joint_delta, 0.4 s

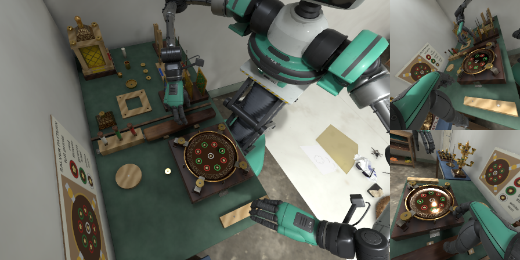R joints 71 70 -76 122 85 -46 21, 427 -127 153, -20 29 -94, 84 55 -1, 70, tips 15 4 125, 24 89 126, 6 90 125, -10 41 66, -21 39 59. L joints 69 68 -58 80 123 -77 -70, 514 321 208, 5 -17 -98, -24 95 -18, 92, tips 15 7 124, 21 -100 126, 4 -101 125, -12 -101 122, -28 -100 105. Torso joints 263. Base. Camera 755 188 805, -40 -31 -86, -71 70 8

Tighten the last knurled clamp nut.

R511543504429621530466501t500500500i500500500m500500499r500500500l500500500 L500500500499500500499499t500500500i500500500m500499500r500500500l500500500 B500500500
